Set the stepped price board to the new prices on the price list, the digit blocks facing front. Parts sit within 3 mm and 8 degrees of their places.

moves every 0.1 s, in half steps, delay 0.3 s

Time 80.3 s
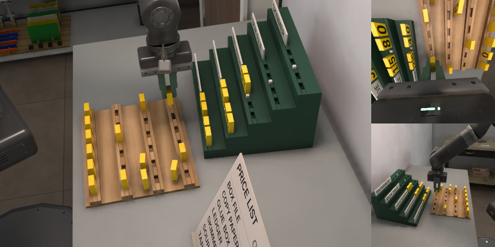C545 R480695468500600500401500486011e416569475

R602480480
R588490484501502498500
R566500487
R544506490
R520512496
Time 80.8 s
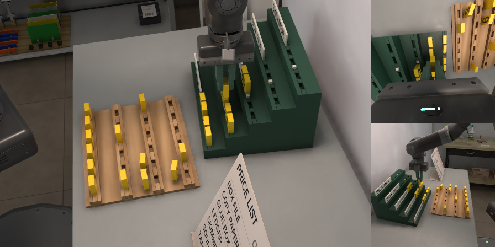C545 R511686462499600500400499492011e431582472

R504514501
R497510501
hold
hold
hold
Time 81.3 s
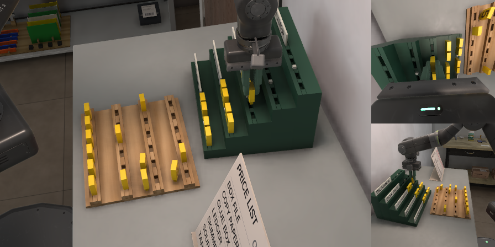C545 R522689460500600500400500492011e439590471

R497502503
R497510503
R497516501
R497518501
R497514501
R497512501500500500515
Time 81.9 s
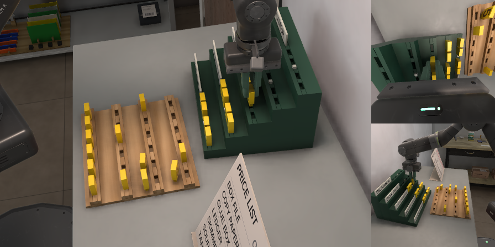C545 R522691460500600500400500492011e439591472

hold
hold
hold
hold
hold
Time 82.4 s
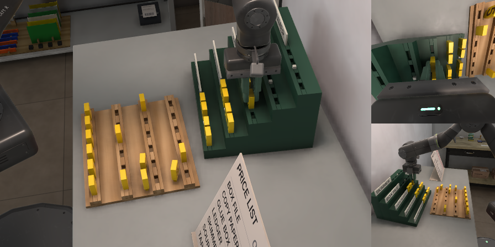C545 R522694460500600500400500492019e441592472

hold
R498484499
R496470501
R491464501
R485466506
R471472511
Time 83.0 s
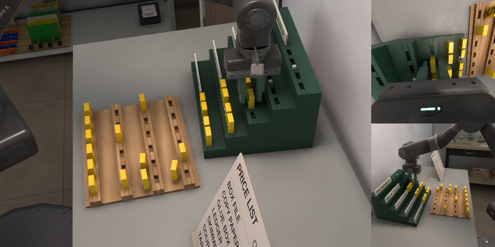C545 R522693460500600500400500492026e440592472

R450480517
R430492525500498500500
R413502532500496500500
R401512536500496500500
R394520538500496500500
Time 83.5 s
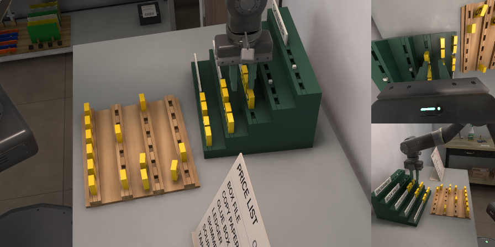C545 R516686462500600500400500492026e434584473

R389528540500494500500
R387534540499494502500
R390538538499494502500
R399540537500496500500
R411538533500496500500
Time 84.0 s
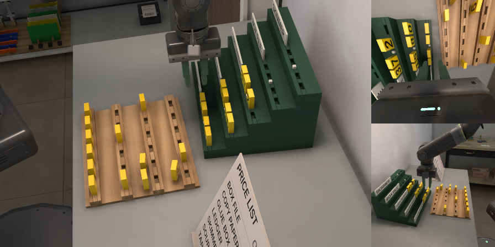C545 R489691472501600500401501488026e419571477

R423536527
R443534519502498501500
R462530512
R481524506
R493516502
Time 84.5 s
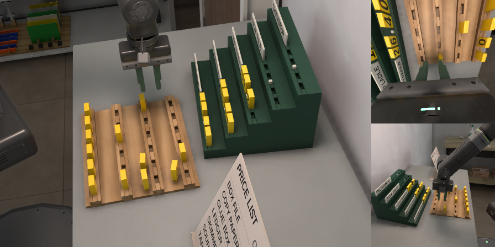C545 R463702481500600499401500484026e410567483

R498508499
hold
hold
hold
R498508499
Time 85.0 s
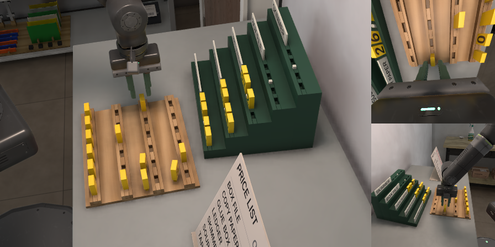C545 R458708483500600500401500483026e412568485

R498518499
R497524501
R497524501
R498518499
R498512499500500500474
R498506499
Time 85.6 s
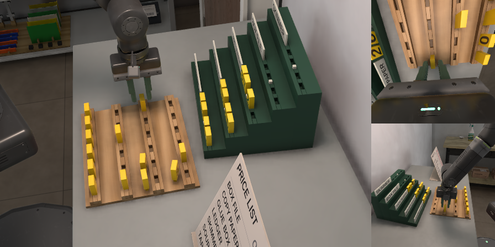C545 R458711483500600500401500483026e415571486

hold
hold
hold
hold
R498496499
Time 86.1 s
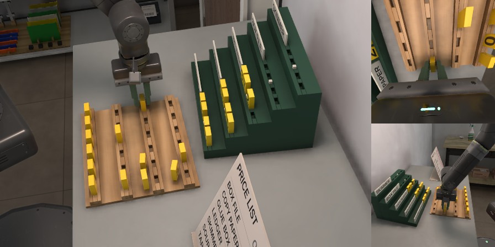C545 R458714483500600500401500483012e418573487

R498484499
R498470499
R503460497
R511456491
R528454480
R548454466
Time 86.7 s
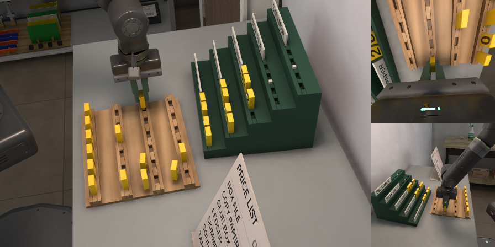C545 R458710483500600500401500483011e415571486

R569454454500502500500
R582456446498506499500
R592458441498506499500
R599462439500506500500
R604466438500506500500
